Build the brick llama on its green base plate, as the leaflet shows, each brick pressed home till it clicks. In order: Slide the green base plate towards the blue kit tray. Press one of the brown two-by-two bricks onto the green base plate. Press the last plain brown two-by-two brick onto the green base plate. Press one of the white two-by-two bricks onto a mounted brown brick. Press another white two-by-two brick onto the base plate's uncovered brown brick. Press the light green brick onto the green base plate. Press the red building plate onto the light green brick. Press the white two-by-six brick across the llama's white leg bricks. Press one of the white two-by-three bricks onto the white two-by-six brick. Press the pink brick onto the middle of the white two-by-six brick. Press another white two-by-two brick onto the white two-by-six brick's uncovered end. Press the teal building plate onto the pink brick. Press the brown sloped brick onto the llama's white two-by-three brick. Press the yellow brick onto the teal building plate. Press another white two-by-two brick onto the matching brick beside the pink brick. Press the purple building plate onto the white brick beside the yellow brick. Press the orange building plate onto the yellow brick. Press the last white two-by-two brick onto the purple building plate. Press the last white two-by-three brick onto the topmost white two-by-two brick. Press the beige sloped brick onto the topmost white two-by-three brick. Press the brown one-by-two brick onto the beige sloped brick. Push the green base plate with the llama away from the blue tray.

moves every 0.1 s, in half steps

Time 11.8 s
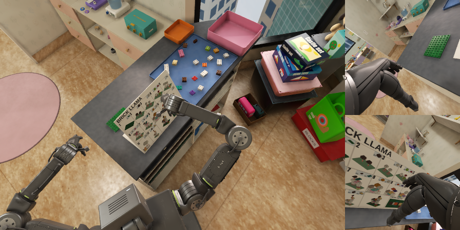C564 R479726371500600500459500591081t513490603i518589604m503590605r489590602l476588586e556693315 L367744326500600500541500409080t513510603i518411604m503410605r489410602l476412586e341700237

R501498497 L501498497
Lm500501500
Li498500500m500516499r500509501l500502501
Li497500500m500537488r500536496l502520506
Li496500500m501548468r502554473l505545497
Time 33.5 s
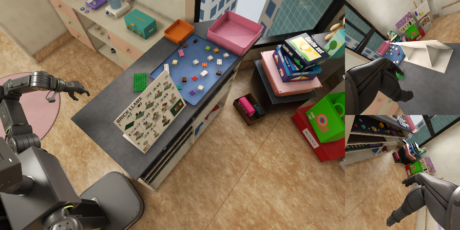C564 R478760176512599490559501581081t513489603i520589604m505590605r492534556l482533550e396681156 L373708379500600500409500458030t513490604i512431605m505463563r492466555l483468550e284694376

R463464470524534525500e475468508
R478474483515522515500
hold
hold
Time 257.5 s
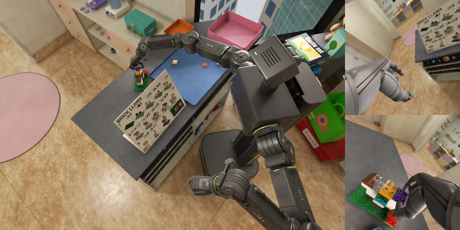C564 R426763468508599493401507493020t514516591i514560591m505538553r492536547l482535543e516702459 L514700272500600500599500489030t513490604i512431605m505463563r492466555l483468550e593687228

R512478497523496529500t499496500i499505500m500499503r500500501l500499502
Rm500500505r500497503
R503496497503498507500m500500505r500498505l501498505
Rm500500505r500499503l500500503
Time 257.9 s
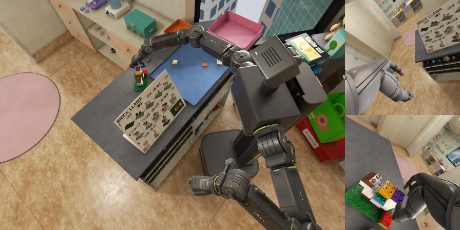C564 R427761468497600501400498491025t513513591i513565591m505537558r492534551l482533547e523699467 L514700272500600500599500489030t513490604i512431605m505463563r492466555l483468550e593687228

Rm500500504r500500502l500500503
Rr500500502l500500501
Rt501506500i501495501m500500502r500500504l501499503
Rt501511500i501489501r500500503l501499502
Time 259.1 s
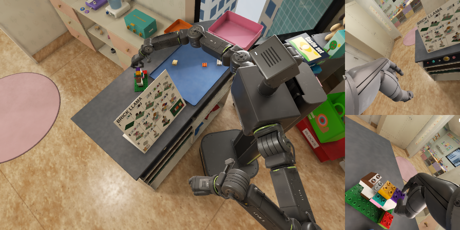C564 R427761468497600501400497491008t514524591i515553592m505537563r492534556l482533550e523699467 L514700272500600500599500489030t513490604i512431605m505463563r492466555l483468550e593687228

Rt500500499i500498499m500500499l500499500
Rt501502498i501495498m500500498r500500498l500500498
Rt500499500i500499500m500500499r500500499l500500499
R502500499t500502499i500498499
R502502499t500501501i500503501m500500501r500500501l500500501
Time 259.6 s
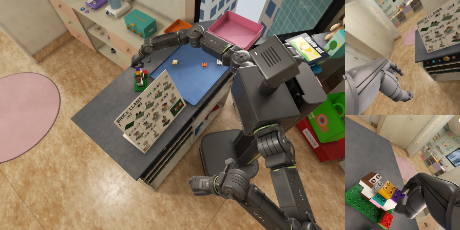C564 R427761468497600501400497491006t515525590i515551591m505537561r492534555l482533549e523699467 L514700272500600500599500489030t513490604i512431605m505463563r492466555l483468550e593687228

R502504499i500502501
R504506498t500500501
R504508498
R503510501
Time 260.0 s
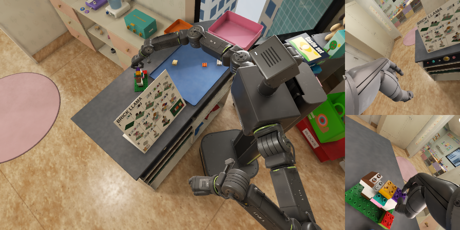C564 R427762468497600501400497491006t515526590i515553592m505537562r492534556l482533550e523700467 L514700272500600500599500489030t513490604i512431605m505463563r492466555l483468550e593687228

R503512501
R503516501
R503518501i499501501
R503518501
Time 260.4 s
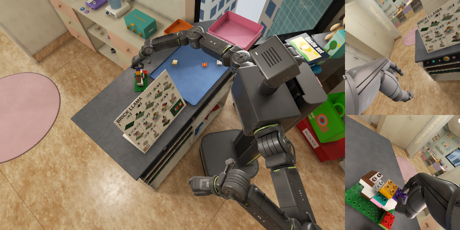C564 R427763468497600500400497491006t515526590i515552590m505537562r492534556l482533550e523701467 L514700271500600500599500489030t513490604i512431605m505463563r492466555l483468550e593687228

R504516500i499501502
Ri499501503
Rt500502500i499500502
R503512501t500504499i500498501m500500498r500500498l501500498
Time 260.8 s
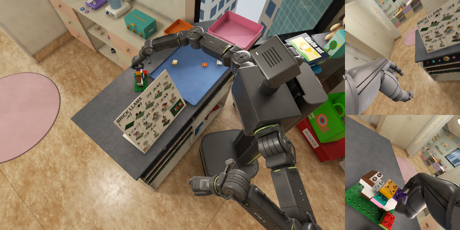C564 R427764468496600500400496491006t515526590i515552589m505537562r492534556l482533550e523701467 L514700271500600500599500489030t513490604i512431605m505463563r492466555l483468550e593687228

R504504500t500505498i500497500m500500497
R504492500r500500497
R503478501m500500497l501500498
R503472501m500500497r500500498
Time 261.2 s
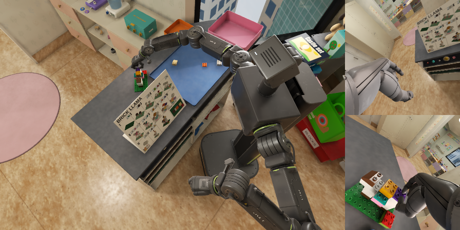C564 R427762468497600501400497491001t515530589i515550590m505537558r492534553l483533548e523700467 L514700272500600500599500489030t513490604i512431605m505463563r492466555l483468550e593687228

Ri500498500r500500498l500500498
R504486498t500496502i499503502m500501503r500500502l500500503
Rr500500502l500500503
Rl500500503
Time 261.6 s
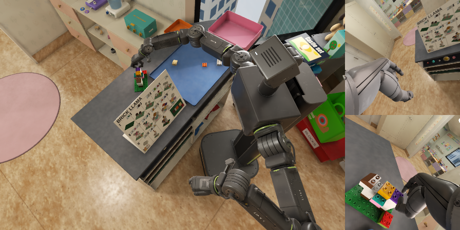C564 R427760468497600501400497491005t515527590i515552592m506537560r492534554l483533549e523699468 L514700272500600500599500489030t513490604i512431605m505463563r492466555l483468550e593687228

Rm500500502r500500502
Rt500499500
R509488501t499494500i499506500
R519474503t499488500i499511500m500500501
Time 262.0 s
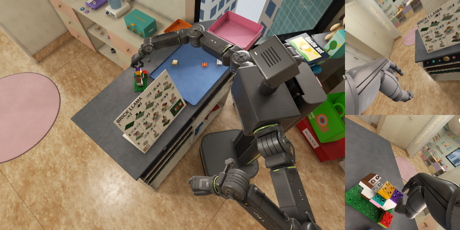C564 R427759468497600501400497491010t514524590i514556592m506537561r492533555l482533550e524699468 L514700272500600500599500489030t513490604i512431605m505463563r492466555l483468550e593687228

R555470511t498486501i498514500
R597476519497502499500m500499501
R636492529496504500500t498495500
R657504533493506499500t499498499
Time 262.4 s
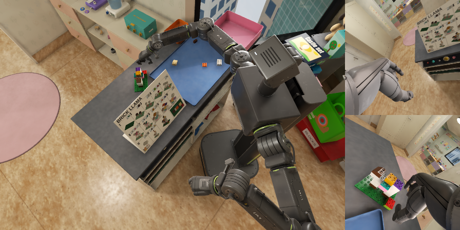C564 R443756472497600500400497493028t512512591i513568592m506536562r492534555l482533550e537696477 L514700272500600500599500489030t513490604i512431605m505463563r492466555l483468550e593687228

R667514535491506499500
R668520533488506498500t501499500
R668524533490506498500
R668524533490506496500t501500500e641470516
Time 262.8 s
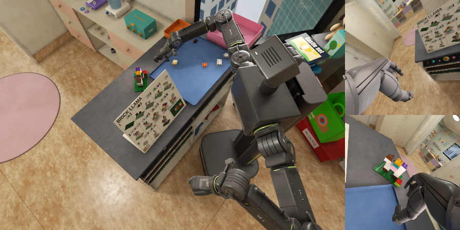C564 R471760477497600496400496496029t513511591i513568592m506536562r492534555l482533550e562691485 L514700272500600500599500489030t513490604i512431605m505463563r492466555l483468550e593687228

R669524535490508496500e640474503
R669524535488508497500
R669526535488508497500
R669526535488508497500
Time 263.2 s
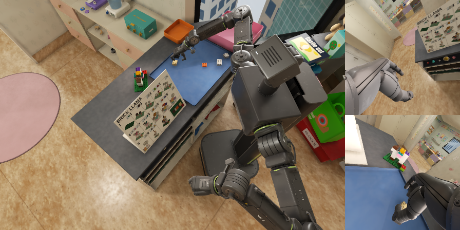C564 R499764483498599490400498501028t513511591i513568592m506536562r492534555l482533550e586686485 L514700272500600500599500489030t513490604i512431605m505463563r492466555l483468550e593686228

R667524535490508498500
R667524535492506497500
R665526534492506497500
R659526532492504497500
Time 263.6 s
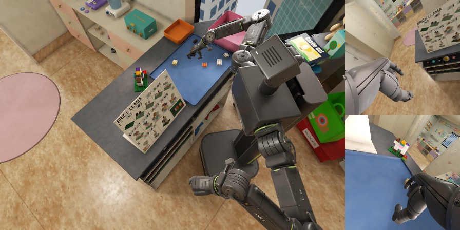C564 R527768489498599485400499505028t513511591i513568592m506536562r492534555l482533550e609687477 L514700272500600500599500489030t513490604i512431605m505463563r492466555l483468550e593686228

R633522526493504499500
R599516519e565516453
R561510511e531500476
Re509494492
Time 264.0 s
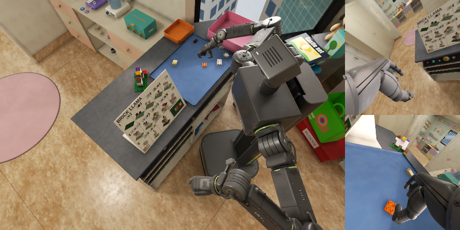C564 R543770492498599483400499507028t513511591i513568592m506536562r492534555l482533550e622692468 L515700272500600500599500489030t513490604i512431605m505463563r492466555l483468550e593686228

hold
hold
hold
hold
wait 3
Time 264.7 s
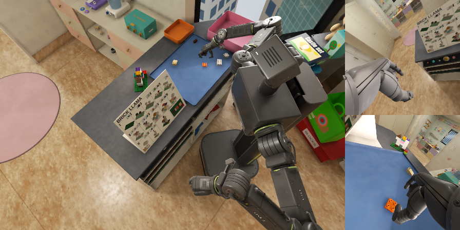C564 R544770492499599483400500507028t513511591i513568592m506536562r492534555l482533550e622691468 L514700272500600500599500489030t513490604i512431605m505463563r492466555l483468550e593686228

R500536500e482506514
R498572501
R499592503
R499586503
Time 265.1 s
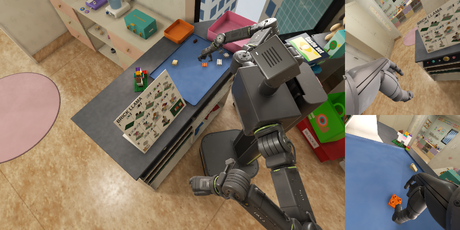C564 R543782492498598482400500507028t513511591i513568592m506536562r492534555l482533550e620695470 L514700272500600500599500489030t513490604i512431605m505463563r492466555l483468550e593687228

R500566500
R502546499
R502528499
R502516499
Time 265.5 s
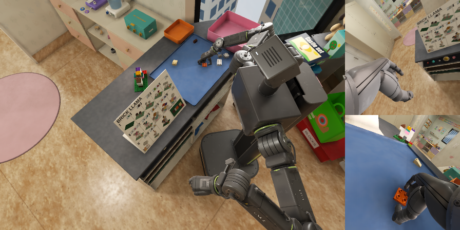C564 R543789492499598483400500506028t513511590i513568592m506536562r492534555l482533550e618702470 L514700272500600500599500489030t513490604i512431605m505463563r492466555l483468550e593687228

hold
R500504500
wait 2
Rt501505500i501495500
hold
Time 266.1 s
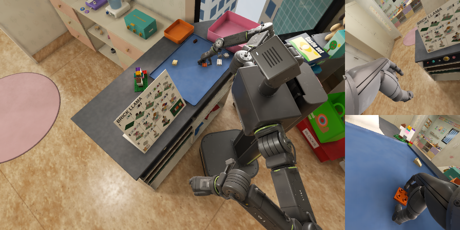C564 R543790492499599483400500507028t513511590i513567592m506536562r492534555l482533550e617703470 L515700271500600500599500489030t513490604i512431605m505463563r492466555l483468550e593687228

Rt500505500
Ri501495500
Ri500495500
Rt500502500i500495500
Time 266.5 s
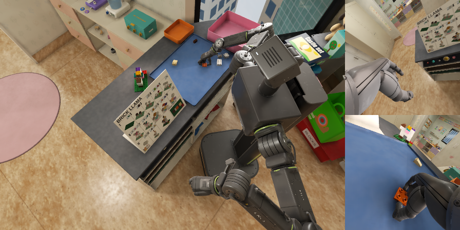C564 R543790492499599483400500506020t514516590i514561591m506536562r492534555l482533550e617703470 L514700271500600500599500489030t513490604i512431605m505463563r492466555l483468550e593687228

Ri500495500
Rt500503500i500495500
Rt499500500i500499499
Rt500503500i501497499m500500498r500501498l500500499
Rt500503499i501496498m500500497r500500497l500500498
Rt500505500i501494499
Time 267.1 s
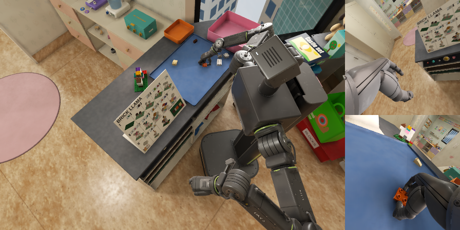C564 R543790492499599483400500507017t514518590i514558591m506536561r492534554l482533549e618703470 L514700271500600500599500489030t513490604i512431605m505463563r492466555l483468550e593687228

Rm500500497r500500498l501500498
Rm500500497r500500498l501500498
Rt500504499i501494498r500500498
Rm500500497r500500498l500500498
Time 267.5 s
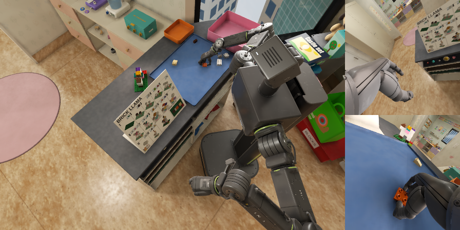C564 R543790492499599483400500507016t514518590i514558592m506536557r492534551l483533546e618703470 L514700271500600500599500489030t513490604i512431605m505463563r492466555l483468550e593687228

hold
Rm500500497r500500498l500500498
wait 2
R500484500m500501499r499501499l500501499
R497462499
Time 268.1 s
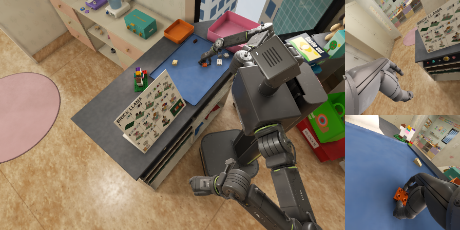C564 R543789492499599483400500507016t514518591i515558592m506537554r492534549l482533544e618702470 L514700271500600500599500489030t513490604i512431605m505463563r492466555l483468550e593687228

R492424497499500498500t500503499m500501499
R482394493499498498500t500502499i500495499r500501499l500501499
R447388483i500495498m500500501l500501500e477408518
R410402473499496498500t500503498m500500501r500501500
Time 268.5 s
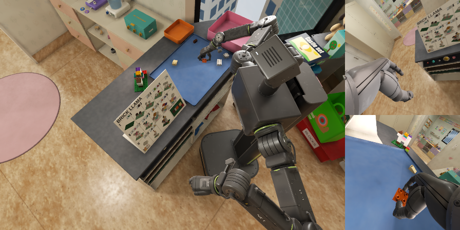C564 R540774492500599483400501506017t514518591i514558592m506537553r492535548l482535543e618690471 L514700272500600500599500489030t513490604i512431605m505463563r492466555l483468550e593687228

R376430464498494496500t500504498i501494498r500501500
R356454459498494496500m500500499
R349470456498494496500r500501499l500500499
R347476452501494497500
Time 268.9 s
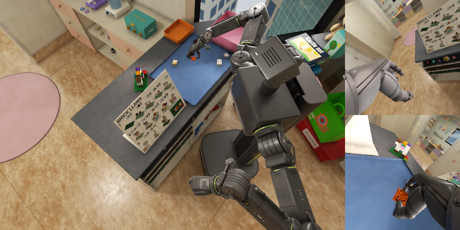C564 R518764486503598483400504503017t514518591i514558592m506537553r492536548l482535544e600680480 L514700272500600500599500489030t513490604i512431605m505463563r492466555l483468550e593687228

R349476451501494497500
R349476451501492497500
R350476453498492496500
R349476456498494496500
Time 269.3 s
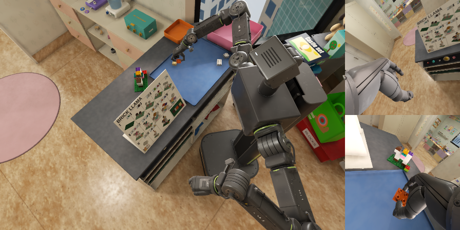C564 R492761478507598483400506498017t514518591i514558592m506537553r492536547l482535543e578680485 L514700272500600500599500489030t513490604i512431605m505463563r492466555l483468550e593687228

R349474456500494496500
R349474456501494497500
R351474457501494497500
R351474457501494497500e368562465
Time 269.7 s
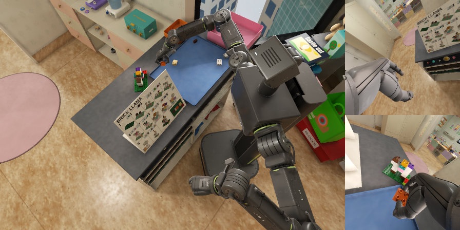C564 R467757471510598483401510494017t514518591i514558592m506537553r492536547l482535543e557692484 L514700272500600500599500489030t513490604i512431605m505463563r492466555l483468550e593687228

R349478457
R349484457504496498500
R352498459504496498500
R364508460
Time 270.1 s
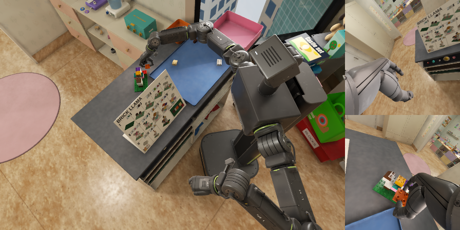C564 R441755464513598483401512492017t514518591i514558592m506537553r492536547l482535543e532701474 L514700272500600500599500489030t513490604i512431605m505463563r492466555l483468550e593686228

R400522469502498499500
R439530480503498501500
R475530491
R491526499
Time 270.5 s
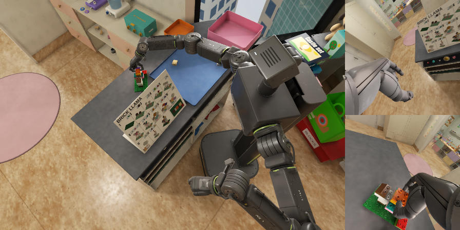C564 R427759459514597483401513490017t514518591i514558592m506537553r492536547l482535543e517705461 L514700271500600500599500489030t513490604i512431605m505463563r492466555l483468550e593687228

R499520503t499503498i501495499
R502514504t499501498i501497499m500500501r500500501l500500501
R502508499m500500502r500499502l501499502
R502504499m500500503
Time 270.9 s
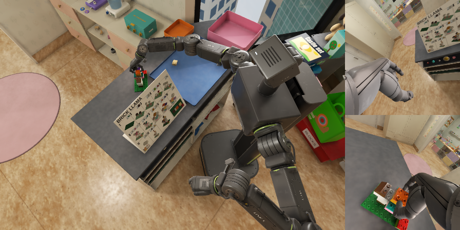C564 R427762459514598484401512490017t514518590i515558592m506537554r492536548l482535544e517707459 L514700272500600500599500489030t513490604i512431605m505463563r492466555l483468550e593687228

Rr500499502l501499502
Rt500502499i500496499
Rt500503499
Ri500495499m500500499r500500499l500501499
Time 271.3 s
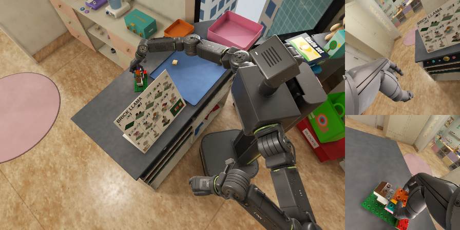C564 R427762459514598484401512490017t514518590i514558591m506537556r492535550l482534545e517707459 L514700271500600500599500489030t513490604i512431605m505463563r492466555l483468550e593686228

Rt500504499r500501498
Rm500500498
Rl500501499
Rm500500498r500500499
hold
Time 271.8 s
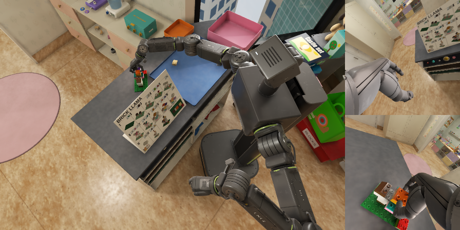C564 R427762459513598484401512491016t514519591i514558592m506537553r492536548l482535544e517707459 L514700271500600500599500489030t513490604i512431605m505463563r492466555l483468550e593686228

hold
R503500501
R501498502
R498498501498502494500
R497498499496504491500
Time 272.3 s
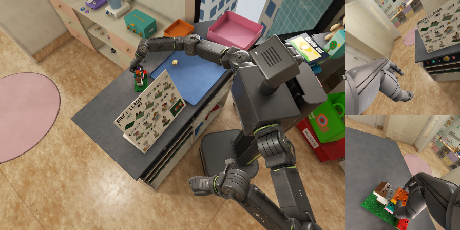C564 R427762459514598484401513491016t514519591i514558592m506537553r492536548l482535544e516707459 L514700271500600500599500489030t513490604i512431605m505463563r492466555l483468550e593686228

R497498499496504491500
R502500499t499502499i501495499
R502504499t499501499i501496499m500500502r500500501l500499500
R504508498m500500503l500499501
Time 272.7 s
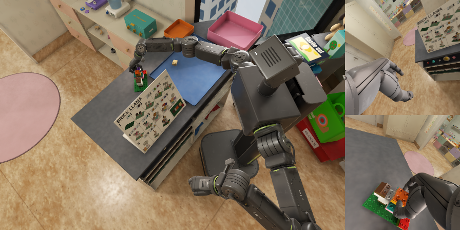C564 R427762459518597482402517492016t514519591i514558592m506537553r492536548l482535544e514706456 L514700271500600500599500489030t513490604i512431605m505463563r492466555l483468550e593687228

R503512501i500497499r500499502l500499502
R503514501i500496499m500500502
R503514501t499502499
R503514501l501500500
